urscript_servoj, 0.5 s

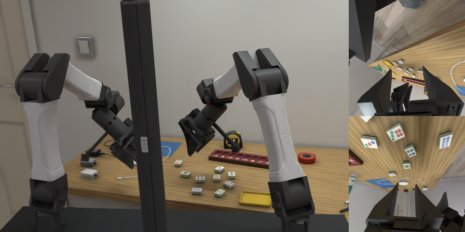R joints 28 25 97 23 66 -25, 453 -29 103, 27 61 -75, -88 46 6, 41. L joints 13 6 119 41 51 -24, 329 142 114, 5 -66 -75, 68 57 -46, 75. Camera -769 -184 634, 94 16 -31, 15 -99 -6
servoj([0.4939, 0.4407, 1.6871, 0.4061, 1.1521, -0.4364]) # right
rq_move(116) # right
servoj([0.2246, 0.1002, 2.0702, 0.7216, 0.8851, -0.4222]) # left
rq_move(0) # left

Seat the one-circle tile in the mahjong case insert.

servoj([0.5365, 0.5554, 1.6657, 0.3097, 1.1467, -0.5740]) # right
